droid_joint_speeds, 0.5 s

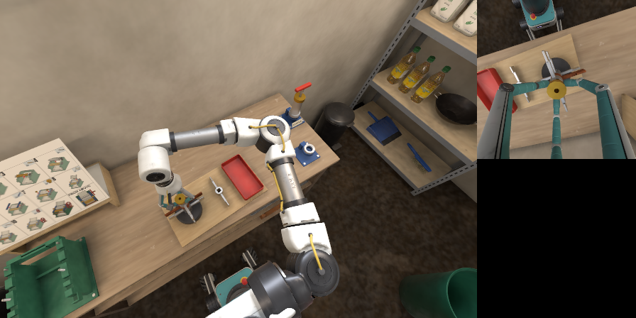R joints 104 21 -85 98 -82 97 -149, 468 37 185, 0 0 -100, 70 72 0, 35, tips 0 -24 199, 21 11 199, -20 12 199. Torso joints 266. Camera 132 -36 1001, 41 -23 -88, -48 -88 0

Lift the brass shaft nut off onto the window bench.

[0.05, 0.03, 0.02, -0.10, 0.04, 0.05, 0.10, 0.89, 0.000, -0.007, 0.002, 0.008, 0.006, 0.003, -0.008, 0.005, 0.003, 0.000]
